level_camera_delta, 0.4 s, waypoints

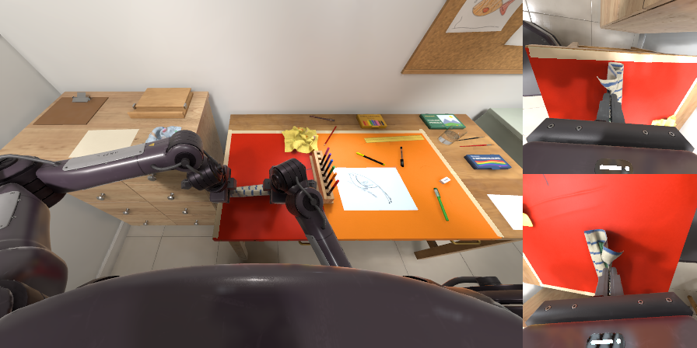R 38 553 296, -14 95 29, 0 29 -96, 2. L -110 554 300, 14 95 29, -1 -29 96, 2. Base. Head 0 56. Camera 1409, 0 83 56, 100 0 0

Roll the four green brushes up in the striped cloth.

R501497502499500500501 L501497501498500500501 B500500500 E499500
